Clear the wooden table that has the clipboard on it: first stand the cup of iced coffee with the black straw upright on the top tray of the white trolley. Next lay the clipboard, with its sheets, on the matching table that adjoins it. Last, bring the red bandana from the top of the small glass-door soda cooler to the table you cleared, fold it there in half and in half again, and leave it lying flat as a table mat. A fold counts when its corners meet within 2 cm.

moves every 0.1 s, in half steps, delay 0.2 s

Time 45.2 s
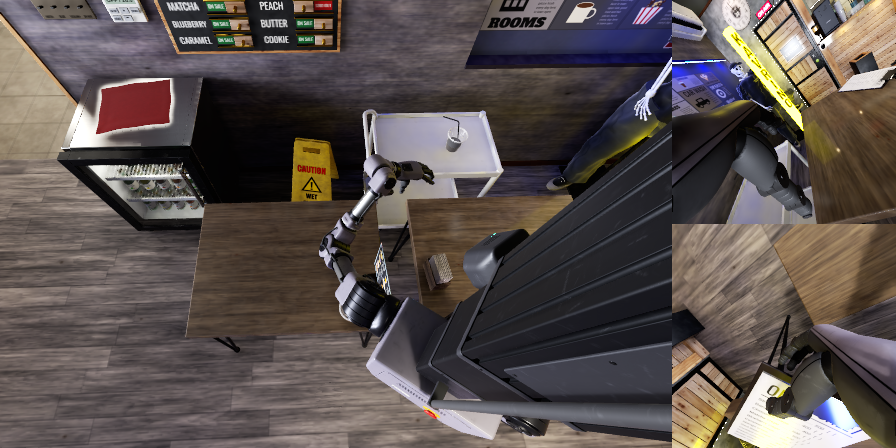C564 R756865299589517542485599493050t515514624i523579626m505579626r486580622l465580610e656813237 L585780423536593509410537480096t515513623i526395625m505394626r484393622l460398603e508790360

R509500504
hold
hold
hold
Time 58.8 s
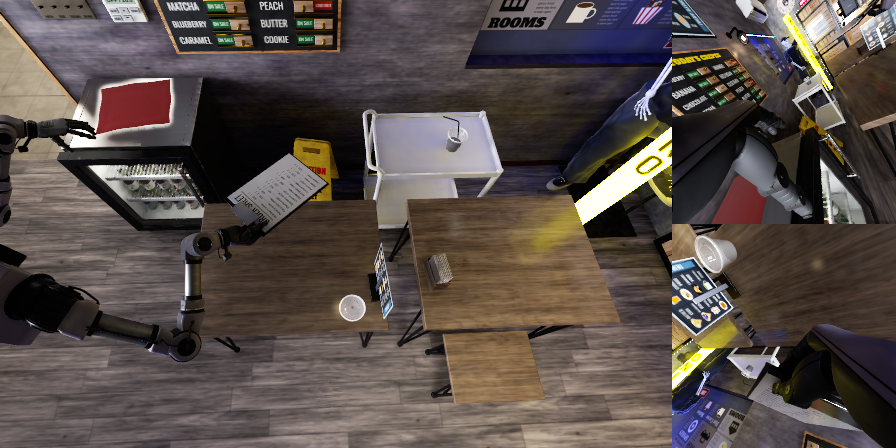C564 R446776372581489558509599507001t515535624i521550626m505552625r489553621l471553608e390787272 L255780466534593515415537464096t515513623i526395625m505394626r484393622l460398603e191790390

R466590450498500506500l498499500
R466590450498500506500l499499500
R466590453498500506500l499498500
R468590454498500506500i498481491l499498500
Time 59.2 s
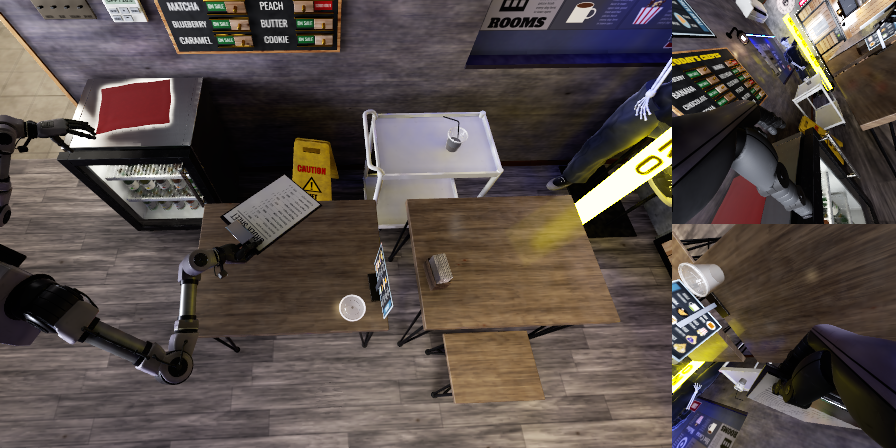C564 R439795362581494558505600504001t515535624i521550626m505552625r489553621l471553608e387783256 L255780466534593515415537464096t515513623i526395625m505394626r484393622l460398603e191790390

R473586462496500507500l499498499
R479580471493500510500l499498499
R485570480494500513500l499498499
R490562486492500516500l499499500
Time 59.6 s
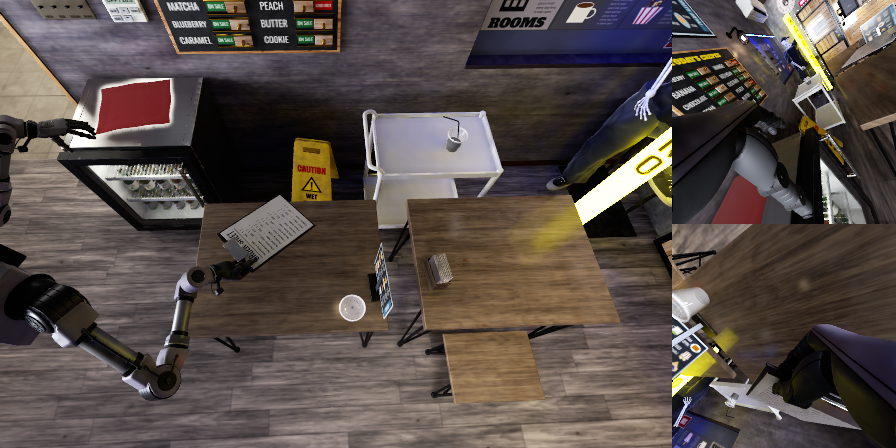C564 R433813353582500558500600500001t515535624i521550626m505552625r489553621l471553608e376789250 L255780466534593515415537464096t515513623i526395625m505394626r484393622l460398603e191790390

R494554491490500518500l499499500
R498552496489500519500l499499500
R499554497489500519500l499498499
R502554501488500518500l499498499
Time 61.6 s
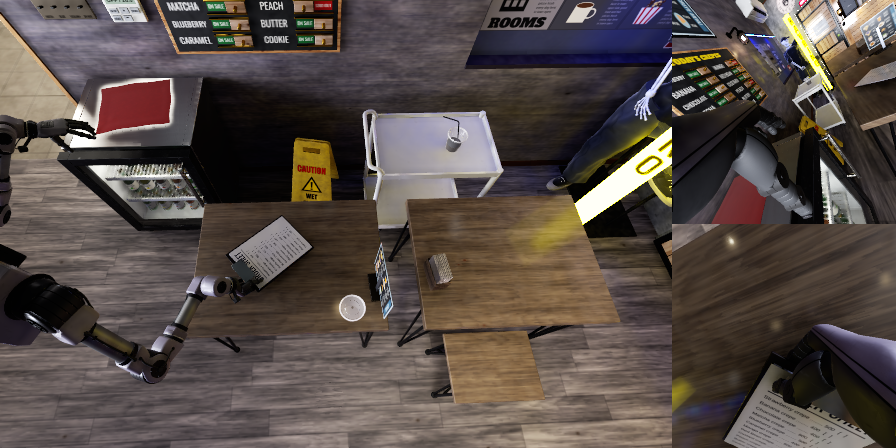C564 R431857350576537553470593479000t516537623i521552626m505552626r489553621l470556609e361807263 L255780466534593515415537464096t515513623i526395625m505394626r484393622l460398603e191790390

R499500502496500507500t504521492i499490496m500494497r500498499l500498500 L502504511498496499500t500496501i500504501m500503500r500504500l501503501
R498500499491500513500t500499500i500499500m500499500r500501500l500501500 L506512526496488499500t500493502i499507501m500507500r501508500l501505503
R500498500485500522500i500501500m500501500 L512522547494478498500t500491501i499509500m500510499r501510499l501507503
R500496500480500530500 L521530562492470497500t500490501i499509500m500511500r501510499l501507503
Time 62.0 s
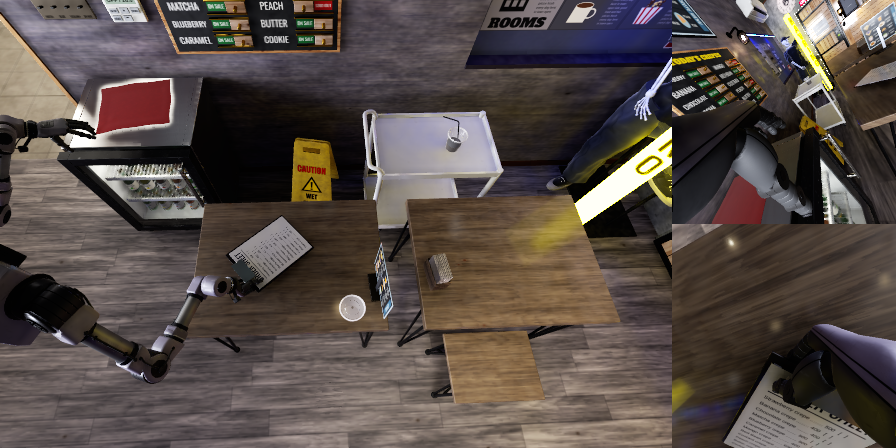C564 R430857350576539553468592477002t516536624i521552626m505552626r489554621l470557609e362806264 L255781467534593515416537462096t515510623i526398625m505396626r484396622l461401605e194791391

R500496500478500533500t501502499i500499499m500502500r500501500l500501500 L527540567488468499500t500489500i499509500m500510500r501510500l502507503
R500498500476500535500t501504499i500502500m500502500r500502500 L536544565487466501500t500490500i499510500m500510500r501510500l502507502
R500500500474500535500t501503498i500505499m500506500r499506500l499506500 L547548556485468504500t500490500i500504500m500506500r500505500l502508501
R500500500474500535500t501503499i501511498m500509500r499509500l499507500 L558550546484468506500t500497500i500504500m500505500r500505500l501504500
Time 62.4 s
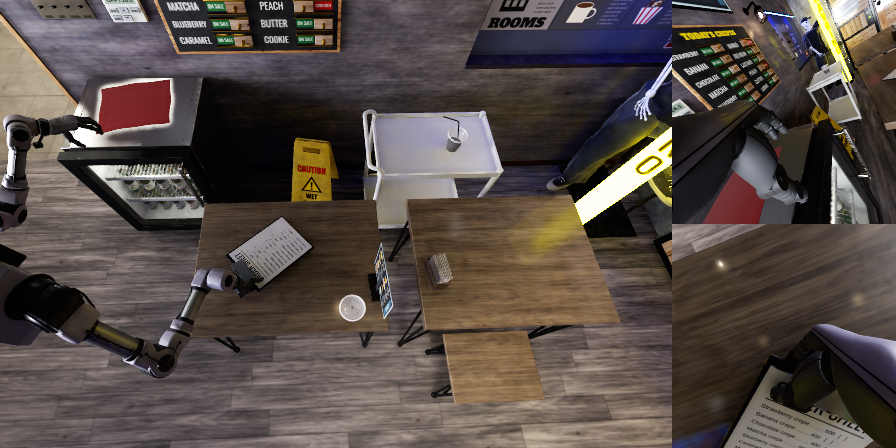C564 R430857349566559546452581466013t515526625i521556627m505554626r489555621l470558609e370804270 L260788480532594514426534443072t515497625i524410626m505409625r485410622l463410609e211794394

R498500499475500536500t501501499i502515496m500511500r499511501l498511500 L571550538483470510500t500497500i500504500m500504500r500504500l501503500
R497500498476500535500t501497500m500511500r499511501l498510500 L583550527484472513500t500501500i500501500m500501500l500501500
R491500492482500527500t501493500i501509500m500511500r499511500l497513499 L598546513483476518500t500495500i500502500m500501500
R480498487t501490499i501506501m500511499r499511500l497514498 L602536499487482520500t500500499m500501500
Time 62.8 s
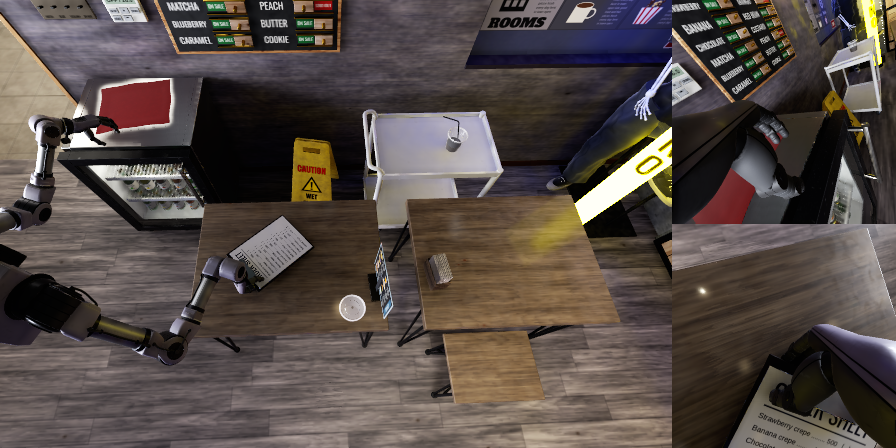C564 R429858349550579535435561454029t515523624i522569624m505564626r488566621l467571609e376803281 L272798488525596509439523424060t515491625i524416626m505416625r486416622l464417609e234792396

R470498477t500488499i501507501m500511499r499511500l497515498 L605526487490486522500t500501500i500501500m500501500
R468498476t500491500i501507501m500509500r499509500l498508500 L605516477493488524500t500496500i500503500m500503500
R470494477t499496500l500499501 L593506476494492523500t500499500i500501500m500501500
R470488480t500500501i500502500r500501500l501494502 L577500479498496518500
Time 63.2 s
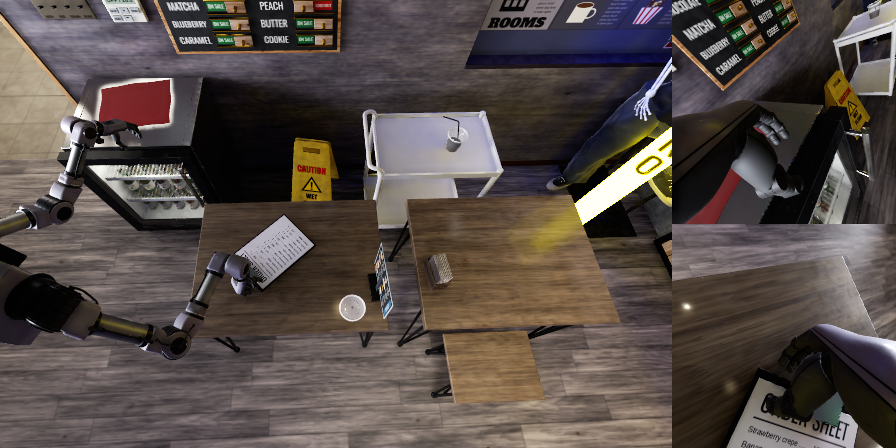C564 R424858345543585530431553451052t515512623i523579625m505578625r486580622l463589607e376802278 L292805487511599502447508416058t515490624i524417626m505417625r486417622l464417609e257786393

R468470476504502493500t500502501l501494501 L546498485499498512500i500499500
R463446473510502485500l501496501 L520500492
R466424472515500478500
R472416481517498478500l500499500
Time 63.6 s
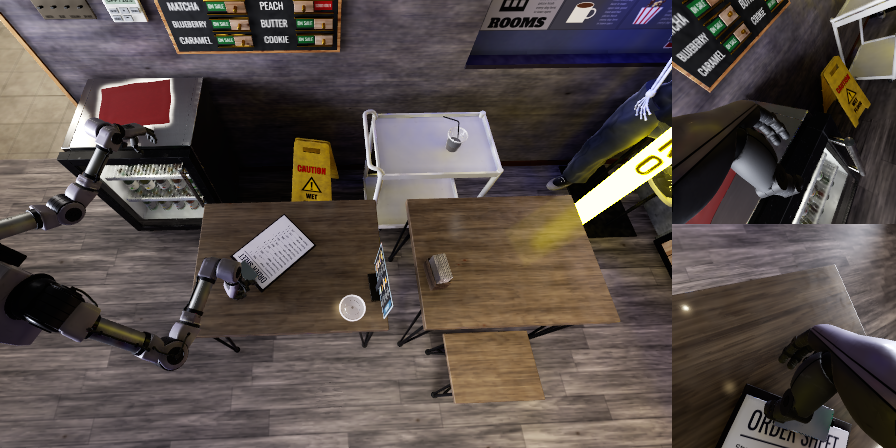C564 R418854341546583531432556452057t515510625i524582625m505582625r486583622l464584609e378797266 L305805483500600500449500414056t515489624i524418626m505418625r486417622l464417609e266781391

R485422494521506480500
R500442510522518489500
R516458526523528494500
R529470536524532497500
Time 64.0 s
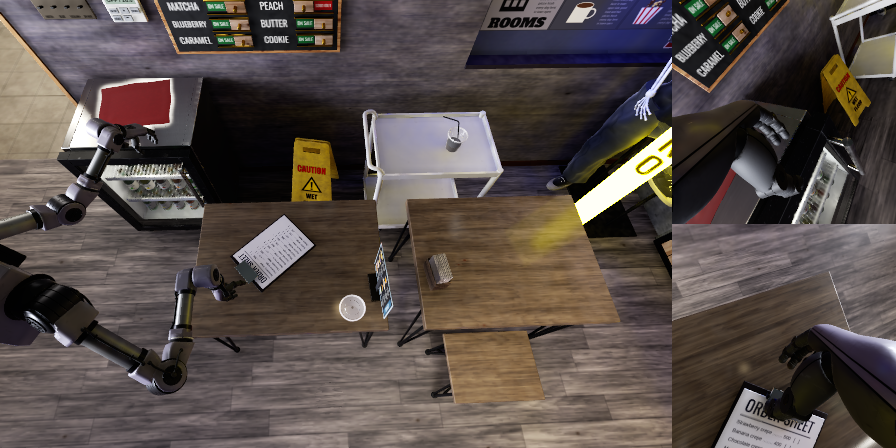C564 R413837338559571539440571462056t515511625i524582625m505582625r486583622l464583609e392773253 L305805483500600500449500414056t515489624i524418626m505418625r486417622l464417609e266781391

R534478540524532497500
R534480540522532496500
R535480541524532497500
R534480542524532500500
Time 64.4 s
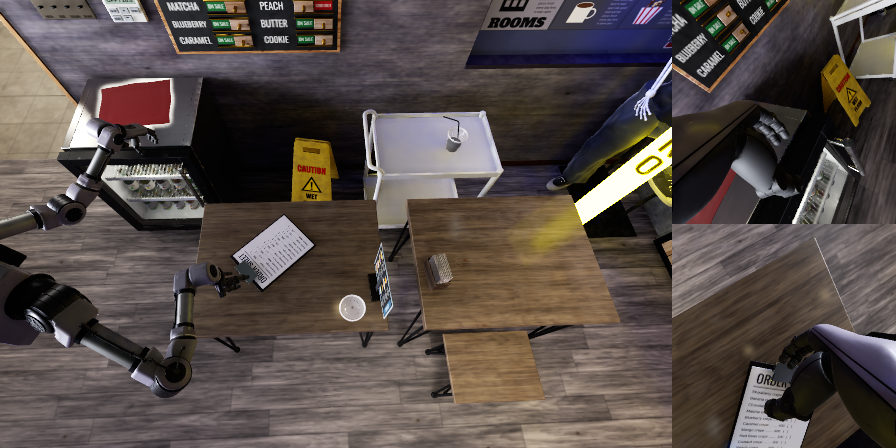C564 R420831345569563536437577488056t515511625i524582625m505582625r486583622l464583609e393773255 L305805483500600500449500414056t515489624i524418626m505418625r486417622l464417609e266781391

R534480540523532501500
R529482539522532503500
R525482538524532504500
R522482542524532504500
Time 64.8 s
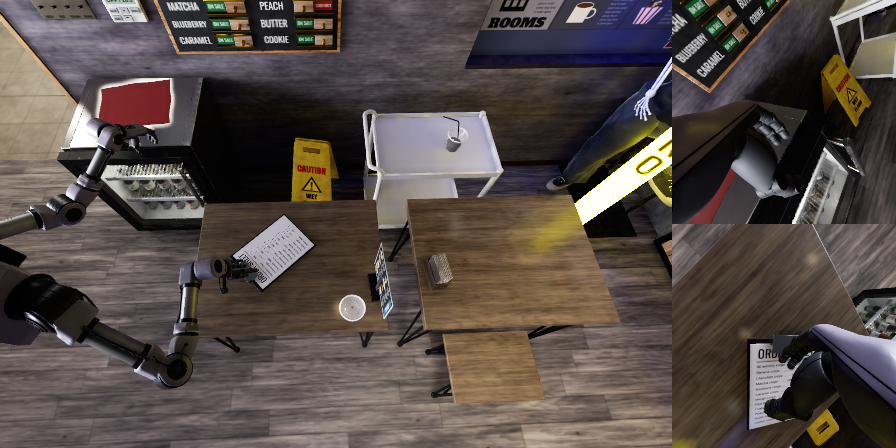C564 R427827353577557528437576516056t515511625i524582625m505582625r486583622l464583609e390782261 L305805483500600500449500414056t515489624i524418626m505418625r486417622l464417609e266781391

R518482541524530504500
R514482543524530507500
R510480546526530508500
R507480546525530510500
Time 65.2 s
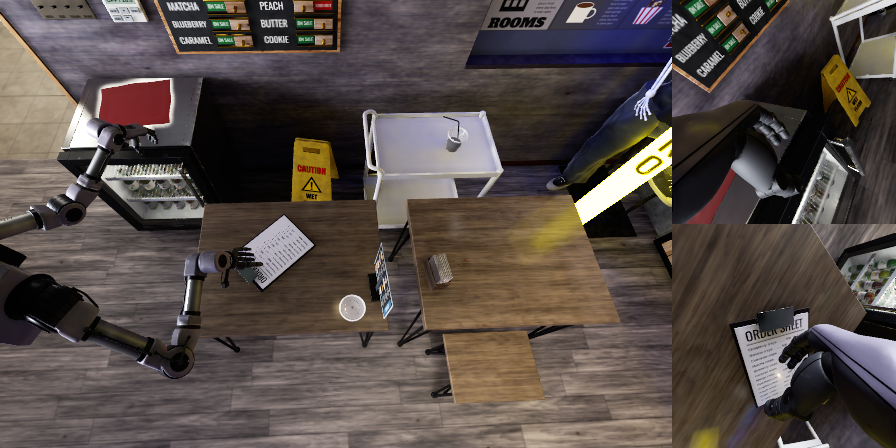C564 R432823361580556520441569542056t515511625i524582625m505582625r486583622l464583609e386791269 L305805483500600500449500414056t515489624i524418626m505418625r486417622l464417609e266781391

R502482547525528510500
R496482548525528512500
R492482550526528515500
R487480551526526515500
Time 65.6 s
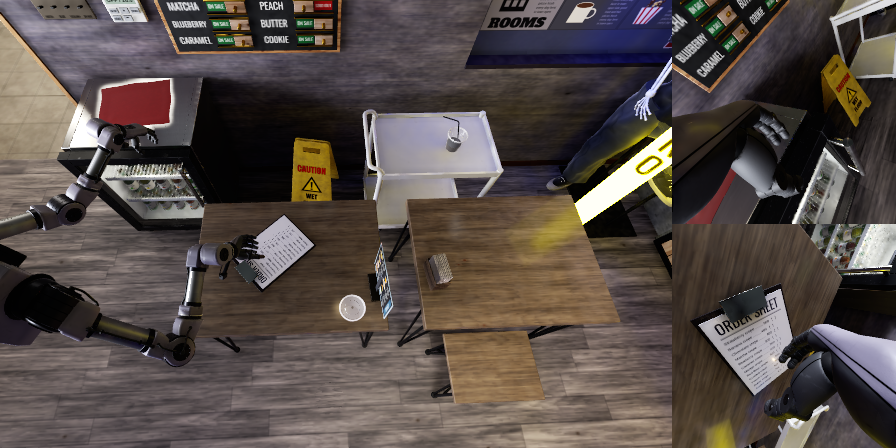C564 R433819370580559513448555565056t515511625i524582625m505582625r486583622l464583609e382798279 L305805483500600500449500414056t515489624i524418626m505418625r486417622l464417609e266781391

R484480552526524515500
R479482553525524517500
R475482555524526518500
R472482556525524520500
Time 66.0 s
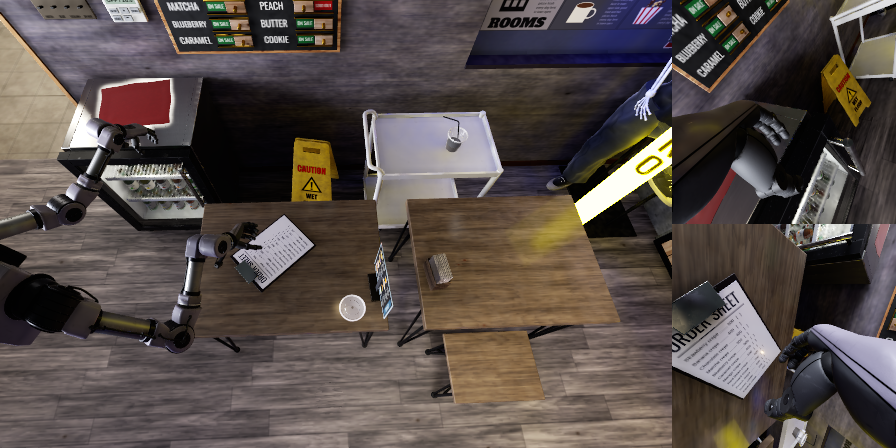C564 R430815381575566510457536583056t515511625i524582625m505582625r486583622l464583609e377803291 L305805483500600500449500414056t515489624i524418626m505418625r486417622l464417609e266781391

R471482557524524521500
R469484556521524522500
R467484562522524525500
R464484565522522525500
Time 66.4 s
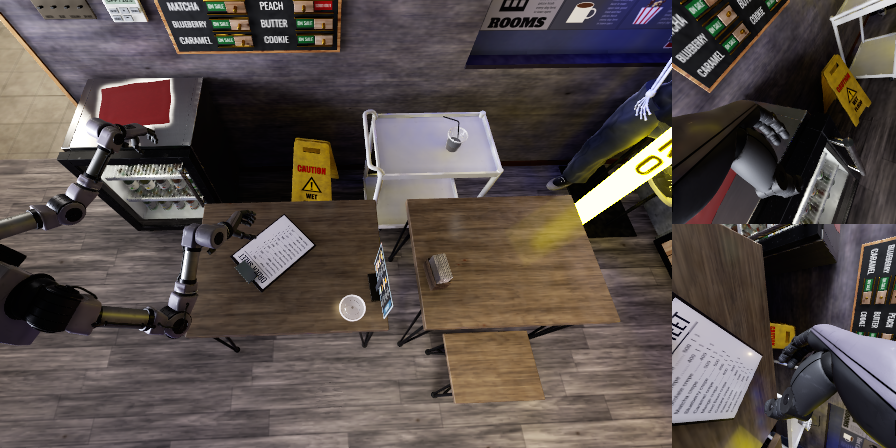C564 R424812392566574509469516594056t515511625i524582625m505582625r486583622l464583609e369807304 L305805483500600500449500414056t515489624i524418626m505418625r486417622l464417609e266781391

R464484567519522525500
R462484571518522527500
R458486576515522527500
R455488581513522531500
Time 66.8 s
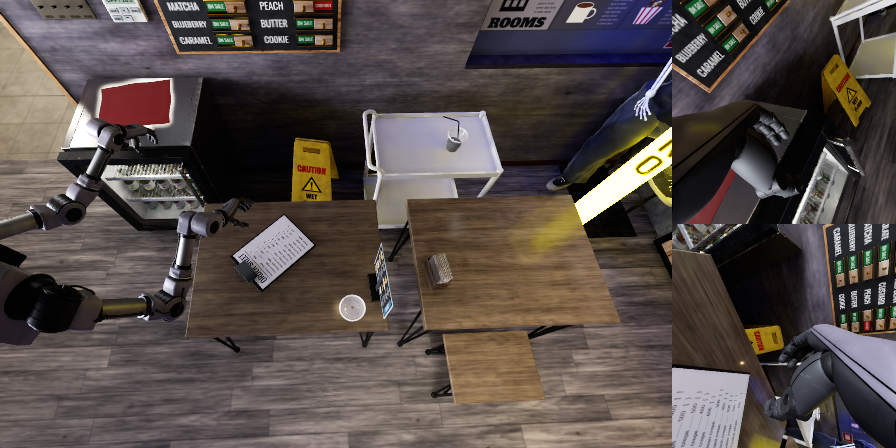C564 R417809406554584511484497599056t515511625i524582625m505582625r486583622l464583609e361808319 L305805483500600500449500414056t515489624i524418626m505418625r486417622l464417609e266781391

R449488586510520531500
R444488590508518532500
R437488590504516529500
R433492588501516530500
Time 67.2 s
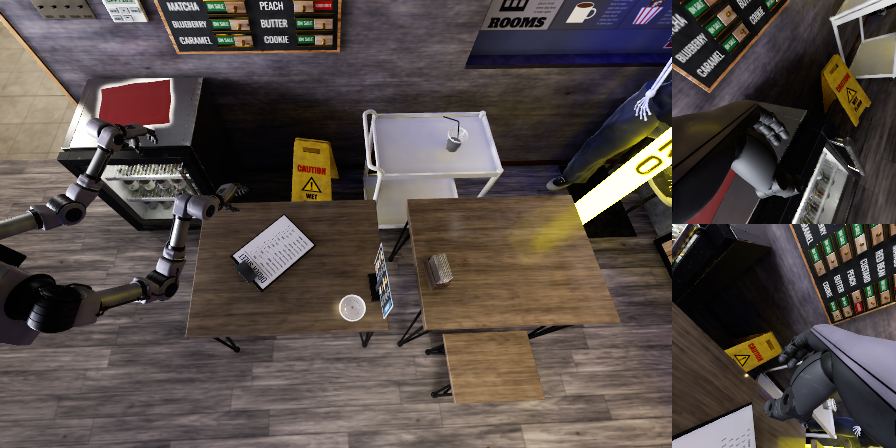C564 R406807423536593512501487599056t515511625i524582625m505582625r486583622l464583609e351802337 L305805483500600500449500414056t515489624i524418626m505418625r486417622l464417609e266781391

R426494585498514528500
R421494582495512525500
R415496575492510523500
R411498570490508522500
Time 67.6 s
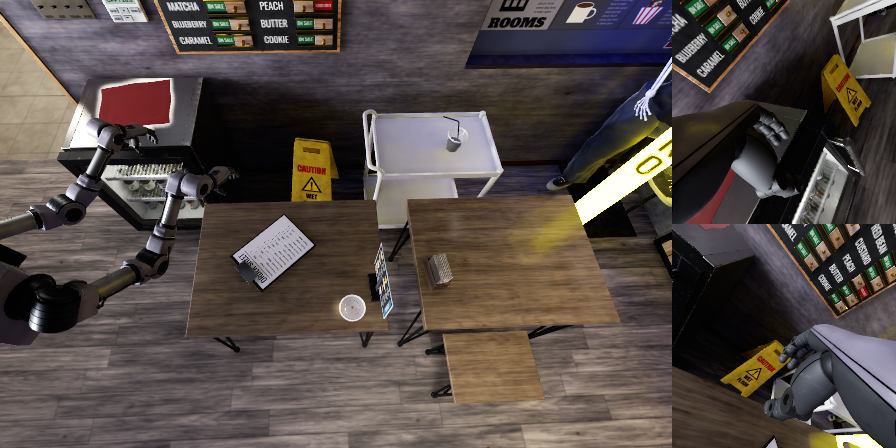C564 R392806441517598509514489598056t515511625i524582625m505582625r486583622l464583609e343793352 L305805483500600500449500414056t515489624i524418626m505418625r486417622l464417609e266781391

R419500559492506519500
R434500544493504514500
R458500527496504509500
R482500512
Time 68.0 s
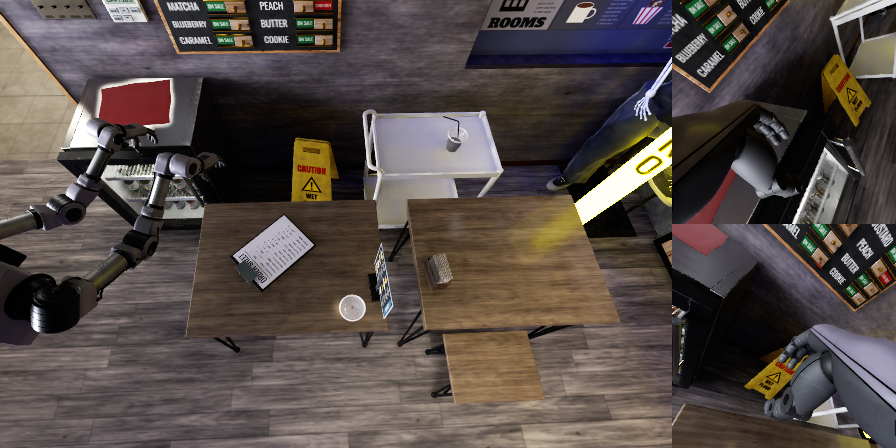C564 R374806455503600502521498598056t515511625i524582625m505582625r486583622l464583609e335783362 L305805483500600500449500414056t515489624i524418626m505418625r486417622l464417609e266781391

hold
hold
hold
B503499504
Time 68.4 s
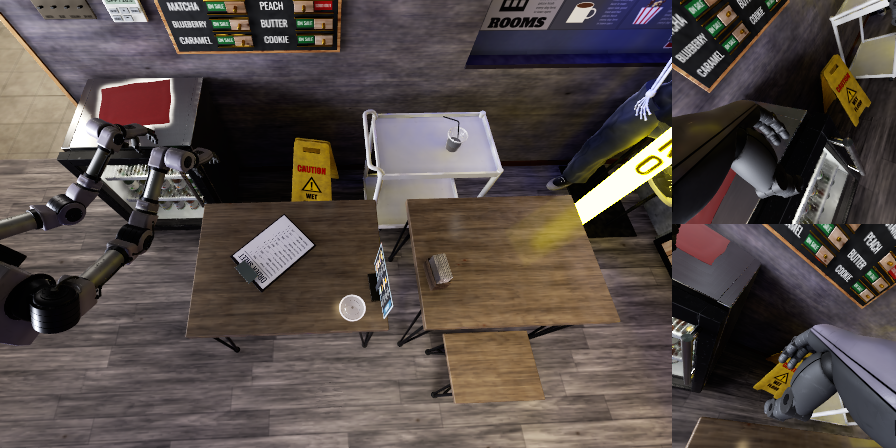C564 R370806457500600501522499597056t515511625i524582625m505582625r486583622l464583609e334781363 L305805483500600500449500414056t515489624i524418626m505418625r486417622l464417609e266781391

B511496513
B522492527
R501496506 B534488541
B545485554
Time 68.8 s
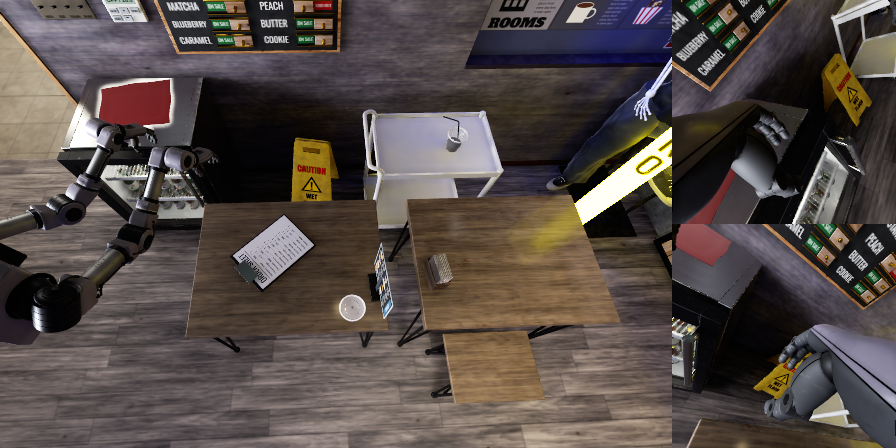C564 R368806461500600501520499598056t515511625i524582625m505582625r486583622l464583609e335782369 L302806485500600500451500413056t515489624i524418626m505418625r486417622l464417609e266781394

B553484562
B560482570
B564481575
B566481579
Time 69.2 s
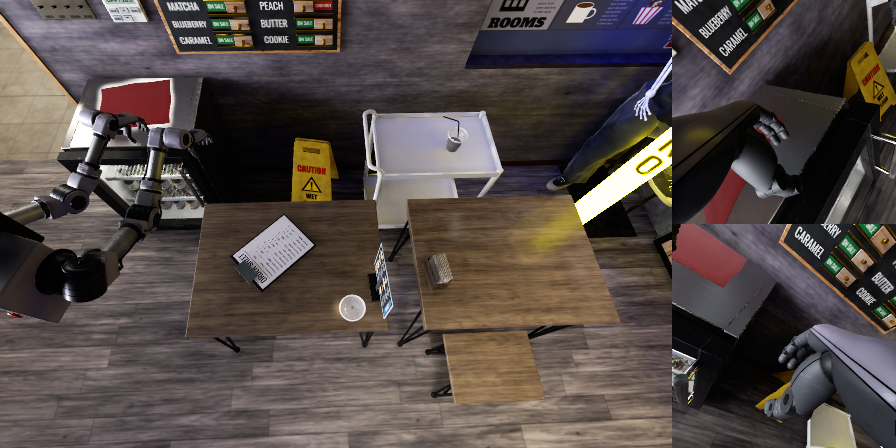C564 R355806490500600501504499600056t515511625i524582625m505582625r486583622l464583609e336781396 L286806504500600500465500406056t515489624i524418626m505418625r486417622l464417609e264781409

B566481578
B565481577
B560482571
B552484562
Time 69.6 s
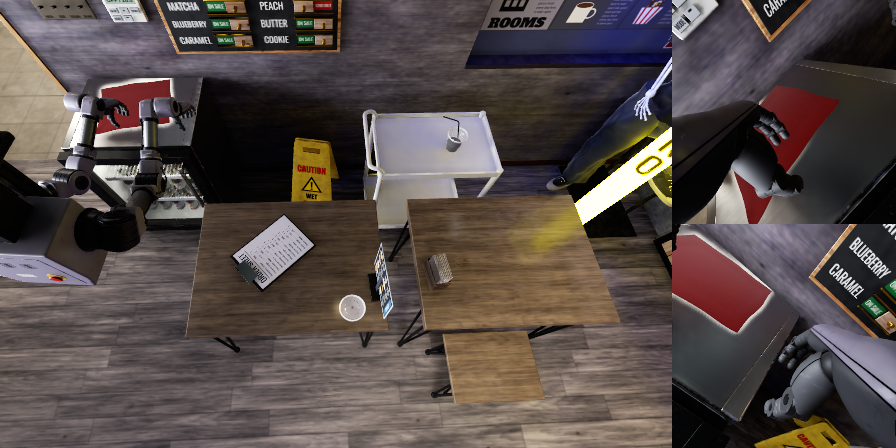C564 R328806527500600500482499598056t515511625i524582625m505582625r486583622l464583609e330781432 L257806526500600500487500401056t515489624i524418626m505418625r486417622l464417609e257781428

B545486554
B535489543
B523493528
B511496513
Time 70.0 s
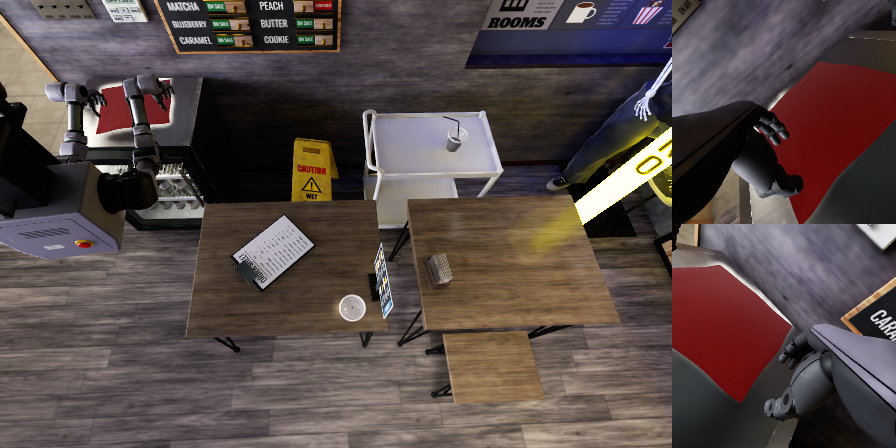C564 R301805552500600501465499594056t515511625i524582625m505582625r486583622l464583609e322781455 L232805538500600500504500400056t515489624i524418626m505418625r486417622l464417609e250781440

hold
hold
hold
hold
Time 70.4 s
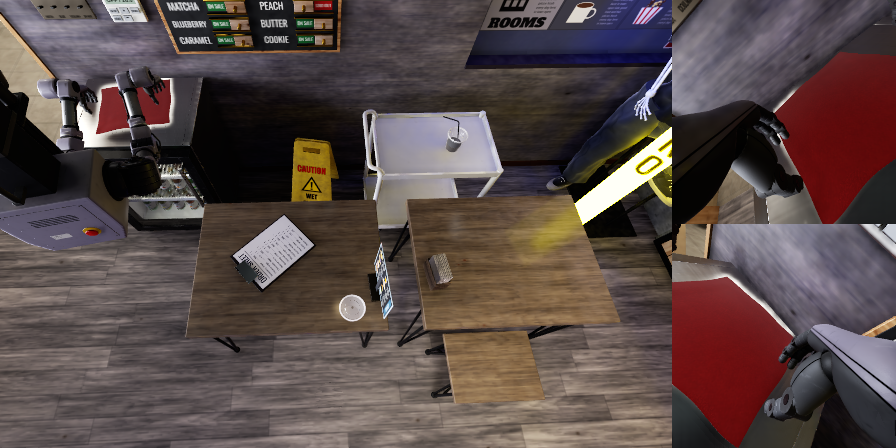C564 R295806556500600501462499592056t515511625i524582625m505582625r486583622l464583609e320781458 L227805539500600500508500400056t515489624i524418626m505418625r486417622l464417609e249781442

hold
hold
R499518497 L501518498
R497538493 L501540498500502500500
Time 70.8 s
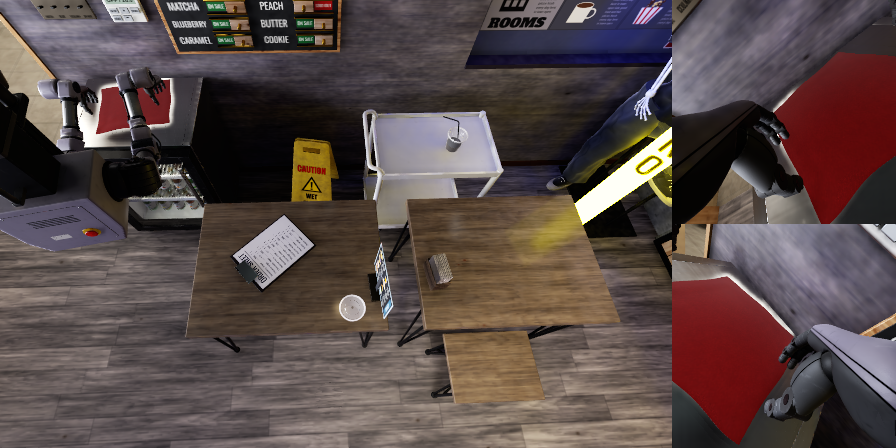C564 R295806556500600501462499592056t515511625i524582625m505582625r486583622l464583609e320781458 L227805539500600500508500400056t515489624i524418626m505418625r486417622l464417609e249781442

R495564489498502499500 L501564496
R493576488498504499500 L502576494500502500500
R496570492 L502570497
R499552494 L501554498
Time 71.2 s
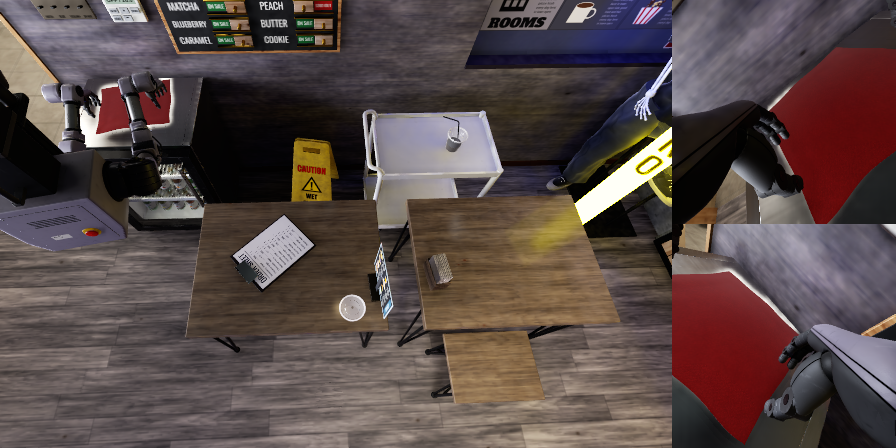C564 R295815554500600500463500593056t515511625i524582625m505582625r486583622l464583609e320785455 L227814539500600500507500400056t515489624i524418626m505418625r486417622l464417609e249785439

R500538500 L502538501
R500528500 L500528500
R500516500 L500516500
hold
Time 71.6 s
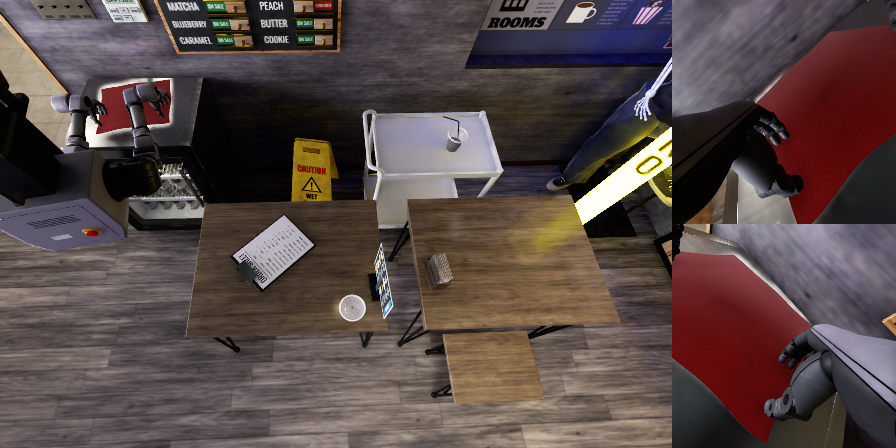C564 R294825553500600500464500593056t515511625i524582625m505582625r486583622l464583609e321787454 L227825539500600500506500400056t515489624i524418626m505418625r486417622l464417609e249787437

hold
hold
hold
hold
R500502500 L500502500
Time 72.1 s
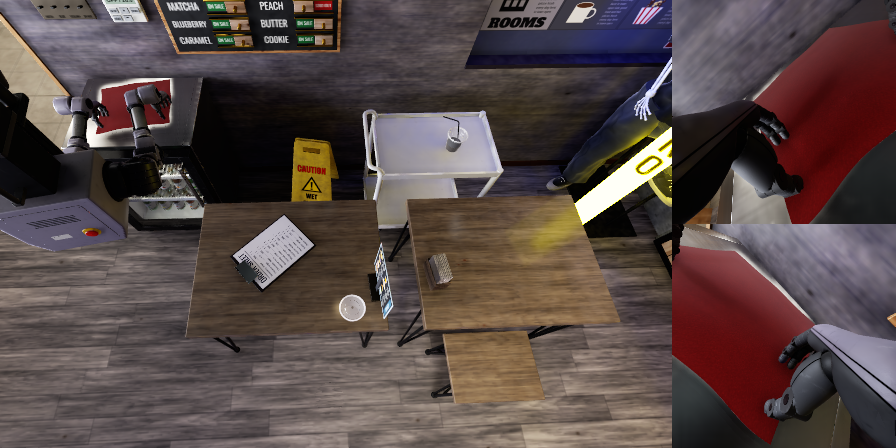C564 R294826553500600500464500593056t515511625i524582625m505582625r486583622l464583609e321788453 L227826539500600500506500400056t515489624i524418626m505418625r486417622l464417609e249787437

R500506500 L500506500
R500510500 L500508500
R500510500 L500508500
R500510500 L500510500
R501510498m500501500 Lm500499500
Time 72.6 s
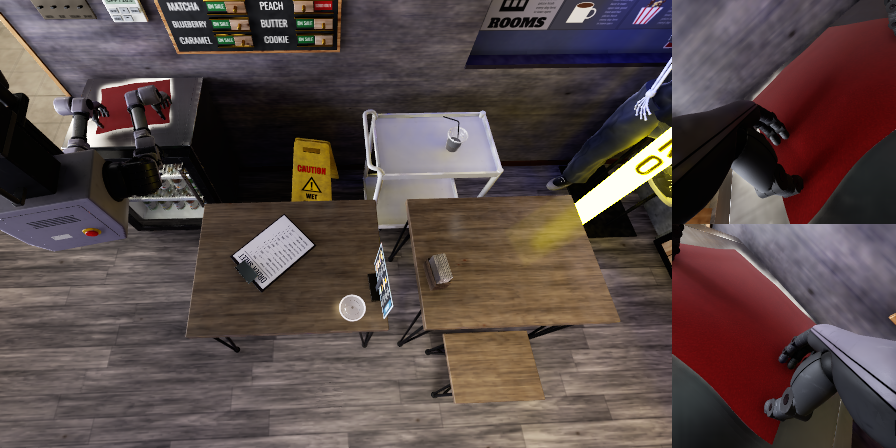C564 R294827554500600500464500593056t515511625i524582625m505581625r486583622l464583609e321788453 L227827539500600500506500400056t515489624i524418626m505418625r486417622l464417609e249787437

R502512497 L499512497
Rt500502499m500502500
Rt499503499 L501510496t500498500m500498501
Rm500503501
Ri500501500
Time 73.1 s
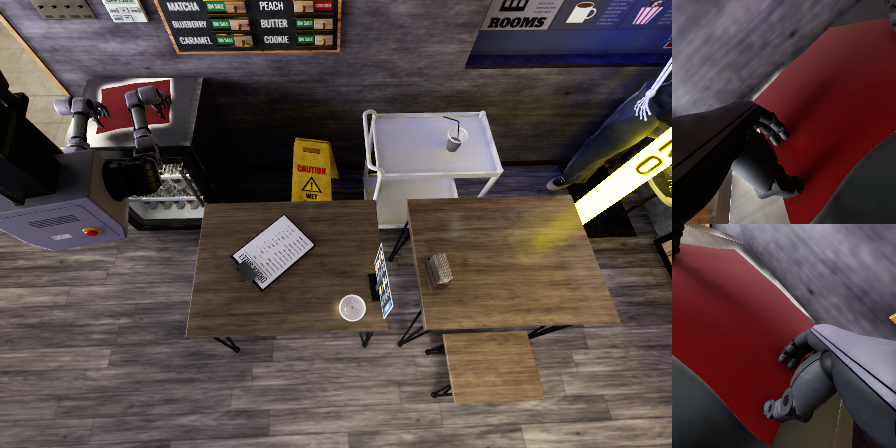C564 R294828554500600500464500593056t515510624i524582625m505581625r486583622l464583609e321788453 L227827539500600501506501400056t515490624i524419625m505419625r486417622l464417609e248787437

Li500499500m500497501
Rt500503501i500498500m500500501r500498500l500498500 Lt500497500i500501500m500501500r500502500l500501500
R502510497t500506501i500495500m500496501r500495500l501495500 Lt500494500i500505500m500505500r500505500l501505500
Rl501495500
Ri500495500m500495500r500495500l501495500 Li500505500m500505500r500505500l501504500
R502510494t500505500i500495500m500495500r500495500l501495500 Lt500495500i500505500m500505500r500505500l501504500
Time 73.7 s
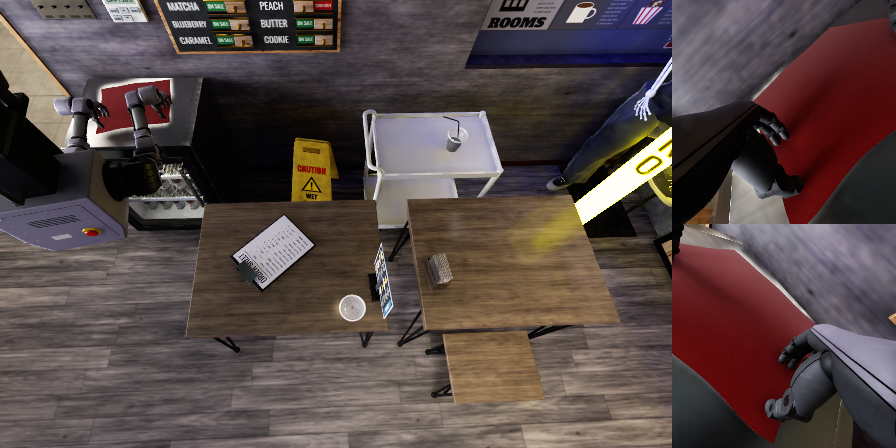C564 R294827554500600500464500593051t515513625i523579625m505580625r486579622l465579609e321788453 L227827539500600501506501400052t515488624i523420625m505421625r486421622l465420609e248787437

Ri500495500m500495500r500495500l501495500 Li500505500r500505500l501504500
Rt500505500i500495500m500495500r500495500l501495500 Lt500496500i500505500m500504500r500505500l501504500
Rt501505500i500495500m500495500r500495500l501495500 Lt500495500i499505500m500505500r500505500l501504500
Rt501505500i500495500m500495500r500495500l501495500 Li499505500r500505500l501505500
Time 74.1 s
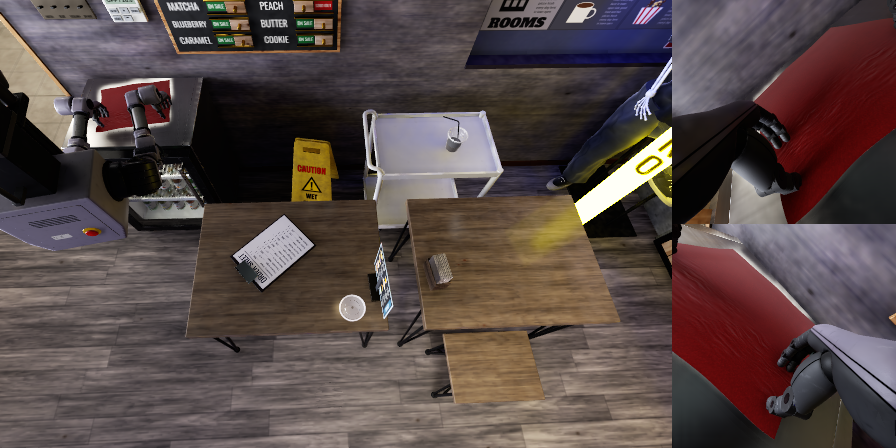C564 R294827554500600500464500593043t514516625i523573625m505575625r487573622l466573609e321788454 L227827539500600501506501400044t515484624i523424626m505426625r487426622l466426609e248787437

Rt501506500i500495500m500495500r500495500l501495500 Lt500495500i499506500m500505500r500505500l501505500
Rt500506500i500495500m500495500r500495500l501495500 Lt501495500i499506500m500505500r500505500l501505500
Rt500507500i500495500m500495500r500495500l501495500 Lt501495500i499507499m500505500r500505500l501505500
Rt500508499i500495500m500495500r500495500l501495500 Lt500495500i499508499m500505500r500505500l501505500
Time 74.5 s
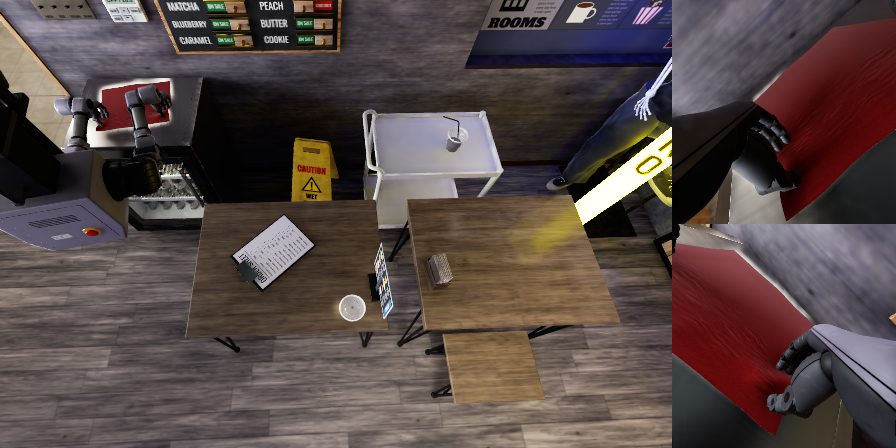C564 R294827554500600500463500593034t515519625i522566625m505570625r487567622l468567609e321788454 L227827540500600501506501400036t515481624i523428626m505432625r487433622l467431609e249787437

R503512495t501508499i500495500m500495500r500495500l501495500 Lt500494500m500505500r500505500l501505500
Rt501507500i500495500m500495500r500495500l501495500 Lt500494500i500505500m500505500r500505500l501505500
Rt500506500i500495500m500495500r500495500l501495500 Lt500493500i500504500m500505500r500505500l501505500
Rt500505500i499495500m500495500r500495500l501495500 Lt500498499i500504500m500501499r500505500l501506500
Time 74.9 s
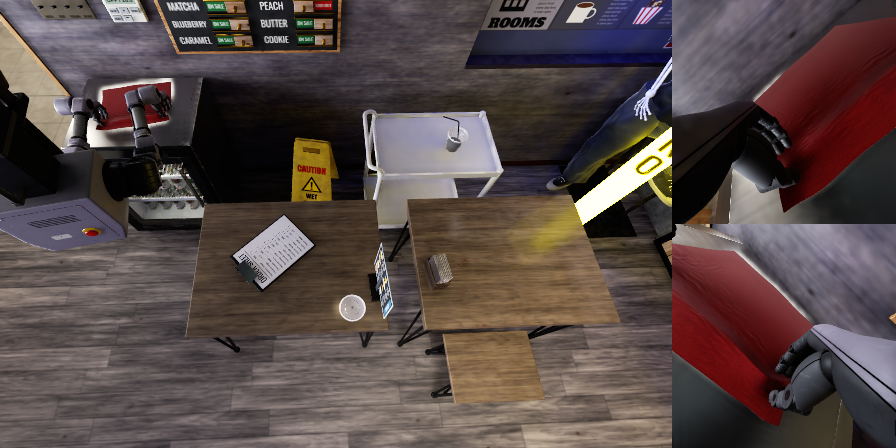C564 R294827554500600500463500593022t515526624i522560625m505564625r488561622l469560609e321788453 L227827539500600501506501400027t515478625i522436625m505436626r488439622l469438609e249787437

Rt500506500i499494500m500495500r500495500l501495500 Li500505500r500505500l501506500
R501510496t500506500i499494500m500495500r500494500l501494500 Li500505500r500505500l501506500
Rt500507500i499493500m500494500r501494500l501494500 Lt500499500i500505500r500505500l501506500
Rt500508499i499493498m500494499r501494500 Li499506499m500499500r500505500l501506500
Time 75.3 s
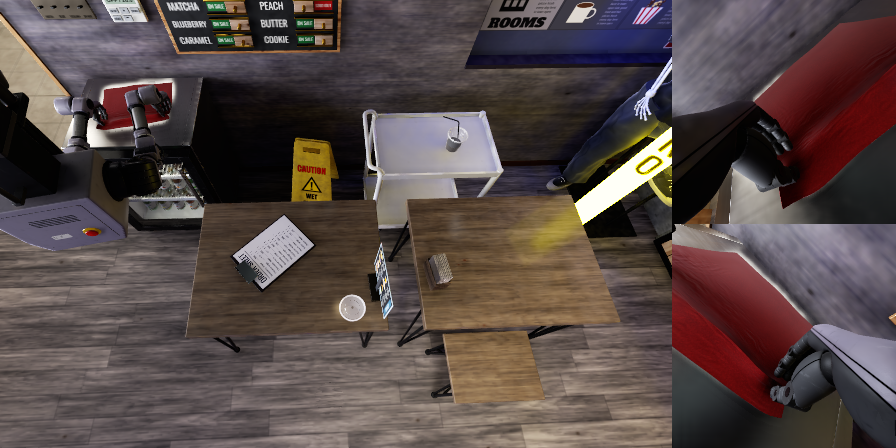C564 R294827554500600500464500593011t515530625i521554626m505558626r489554622l470554610e321788454 L227827539500600501506501400024t515477624i522440626m505437625r489445622l470445610e249787437

Rt500508499m500494499 Li499506499r500505500
R503512495t501509498i500497499m500497499r500497499
Rt502520494i499492497m500494498l500499500 Lt501486498i500506498m500503500r500495500l499494499
Rt503531488i499486494m500491496 Lt502475493i499511495m500506498
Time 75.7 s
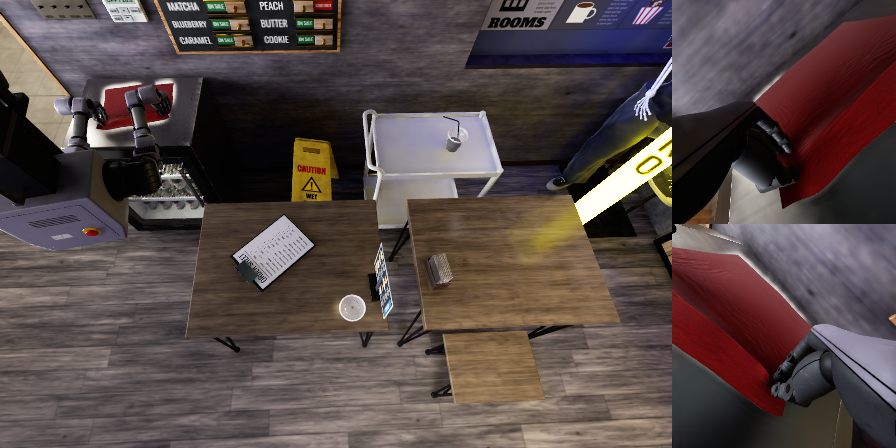C564 R294827554500600500464500593004t515532626i520548625m505555626r489549622l472549610e321788454 L227827540500600501506501400023t515477625i521444626m505436625r489452622l472451610e249787437

Rt504534485i499484492m500490495r500499500 Lt503468489i499516493m500509497r500496500l499495500
Ll500499500
Rt504532486 Lt502484494i499510496m500504499r500502500l500502500
L501508496i499512496m500503500r500502500
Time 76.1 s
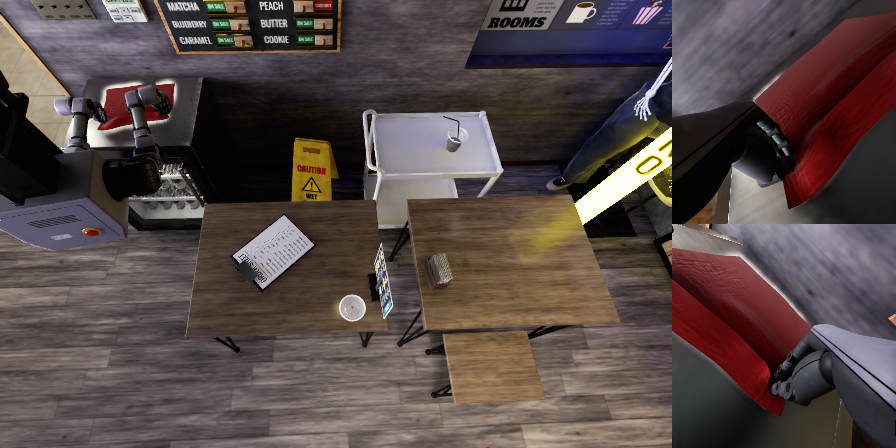C564 R294827554500600500464500593001t515535625i521549625m505553626r489548622l472548610e321788454 L227828539500600500507501400000t516459620i521451623m505444623r489447622l470445609e248787437

R501502498500500500500 L501502498t500507504i500497502m500497503r500503500l500502500
Lt500504503i500500501m500499503r500505500l501504500
Lt500500502i500501500m500501502
Lt500497501i500502500m500503501l501503500
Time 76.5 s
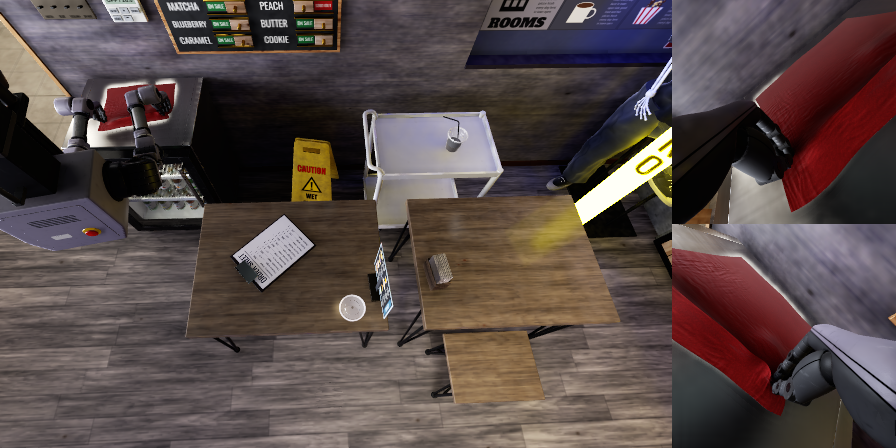C564 R294827554500600501464499593000t515536625i521550625m505553625r489548622l472548610e321787454 L227827539500600500506500400000t515462623i521450624m505445624r489450622l471448609e248787437

Lt500496501i500502500m500504501
Lt501495500m500504500
R502494497 L499496497t501494500m500505500
R504476498 L498480496t501492499m500505500
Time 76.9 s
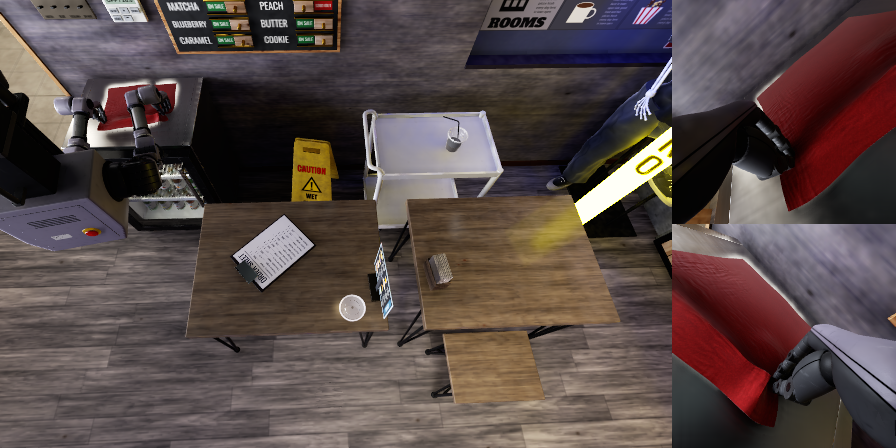C564 R294827554500600501464499593000t515536625i521550625m505553625r489548622l472548610e321787454 L227827539500600500506500400000t514461625i521450625m505448625r489453622l472451609e248787438

R504460501 L497460498
R503450502 L496450499t502485495i499508497m500504498
R503460502 L497458501t503475490i499515494m500507496
R503480499 L498478499t504468484i498519491m500509494
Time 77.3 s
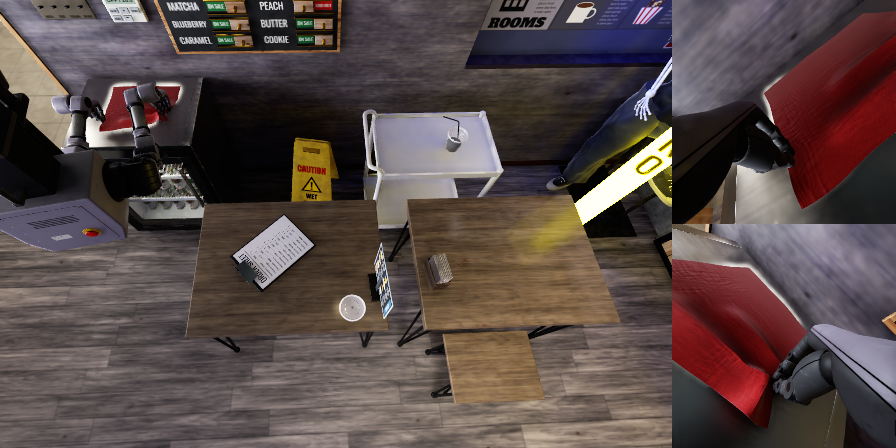C564 R295821554500600500464500593000t514537625i521550625m505552625r489547622l472548610e321787454 L227822539500600500506500400000t515459626i521449626m505452626r489453622l472452609e248786438

Lt501499499i500500499m500498499r500496500l499496500
R500500500 Li500499500
hold
Lt502486495i499508497m500503498
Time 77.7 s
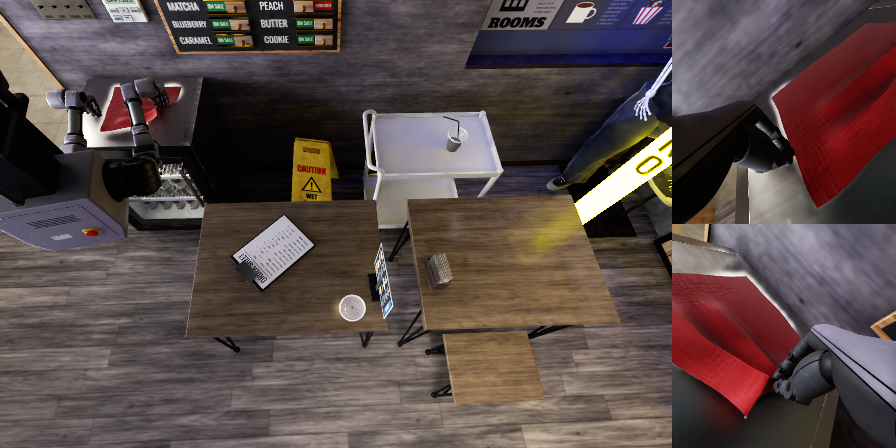C564 R295817554500600500464500593000t514537625i521550625m505552625r489547622l472548610e320786455 L226818538500600500506500400000t514458625i521449626m505450626r489451622l471450609e248785439

Lt501491497i500506498m500502499
Lt501496499i500503499m500501500
Lt501497499
Lt501497499i500503499
Lt500497499i500502499
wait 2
Li500503499
hold
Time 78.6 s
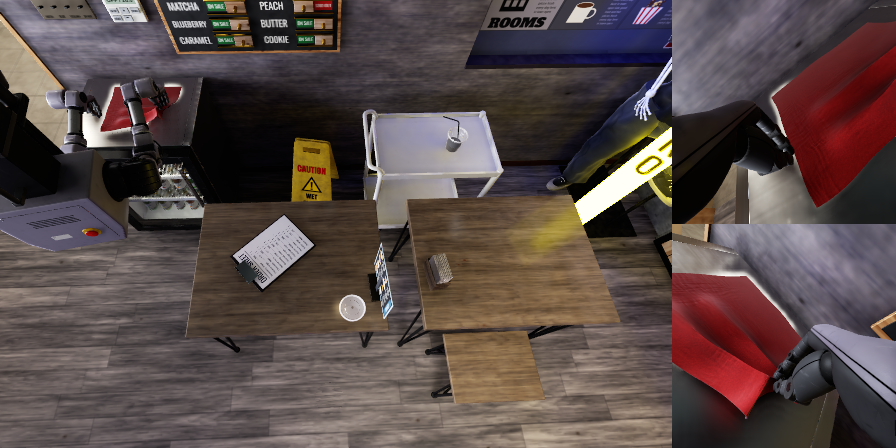C564 R295817554500600500464500593000t514537625i521550625m505552625r489547622l472548610e320786455 L226818538500600500506500400000t514458624i521448626m505450626r489449622l471448609e248785439

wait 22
L503500502t500499499i500500499m500499500r500498500l500498501
L508500506t500513501i501487502m500486501r499490501l498488502
L514500507t500528501i503472502m500475501r498473501l495476502
L519500508501502498500t500533500i503472500m500469500r497470500l494473500
L520502509i502480498
L518502510t500511499m500489499r499489499l498490498
